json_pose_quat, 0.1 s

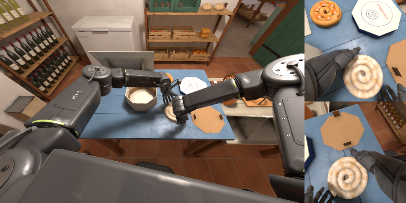R 466 -89 61, 67 23 -70, -44 -64 -63, 23, tips 58 73 72, 27 106 94, 5 112 100, -17 106 95, -38 89 83. L 518 -54 61, -48 -53 -70, -76 -15 64, 23, tips 58 -74 73, 27 -106 94, 5 -113 100, -17 -106 95, -38 -90 83. Base. Camera 127 13 599, 58 11 -81, 18 -98 0
{"right": {"position": [0.466, -0.089, 0.061], "rotation": [0.252, -0.856, 0.344, -0.293], "gripper": 0.023, "thumb": [0.058, 0.073, 0.072], "index": [0.027, 0.106, 0.094], "middle": [0.005, 0.112, 0.100], "ring": [-0.017, 0.106, 0.095], "little": [-0.038, 0.089, 0.083]}, "left": {"position": [0.518, -0.054, 0.061], "rotation": [0.384, 0.757, -0.526, -0.052], "gripper": 0.023, "thumb": [0.058, -0.074, 0.073], "index": [0.027, -0.106, 0.094], "middle": [0.005, -0.113, 0.100], "ring": [-0.017, -0.106, 0.095], "little": [-0.038, -0.090, 0.083]}, "base": [0.000, 0.000, 0.000]}

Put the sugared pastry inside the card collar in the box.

{"right": {"position": [0.473, -0.084, 0.055], "thumb": [0.058, 0.074, 0.073], "index": [0.026, 0.105, 0.094], "middle": [0.005, 0.113, 0.100], "little": [-0.037, 0.089, 0.083]}, "left": {"position": [0.511, -0.058, 0.056], "rotation": [0.383, 0.758, -0.526, -0.051], "middle": [0.005, -0.113, 0.099], "ring": [-0.017, -0.107, 0.096], "little": [-0.037, -0.090, 0.082]}}
